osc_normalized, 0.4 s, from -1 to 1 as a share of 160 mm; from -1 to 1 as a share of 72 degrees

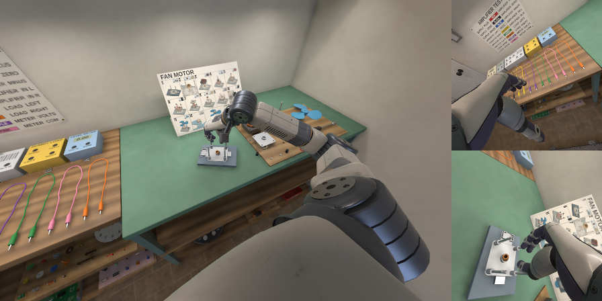R 505 -288 110, 13 -19 -97, 87 50 2, 24, tips 15 27 124, 23 66 126, 6 66 125, -10 40 66, -21 39 59. L 380 400 304, 0 0 -100, -100 0 0, 96, tips 15 12 123, 21 -106 124, 4 -106 125, -13 -107 122, -28 -104 102. Base. Camera 114 -47 531, 55 -40 -73, -59 -81 0

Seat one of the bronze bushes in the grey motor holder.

[-0.014, 0.019, -0.031, -0.182, -0.130, -0.136, 0.51, 0.000, 0.000, 0.000, 0.000, 0.000, 0.000, 0.000, 0.000, 0.000, 0.000, 0.000, 0.000, 0.000, 0.000, 0.000, 0.000, 0.000, 0.000, 0.000, 0.000, 0.000, -1.00, 0.000, 0.000, 0.000, 0.000, 0.000, 0.000, 0.000, 0.000, 0.000, 0.000, 0.000, 0.000, 0.000, 0.000, 0.000, 0.000, 0.000, 0.000]
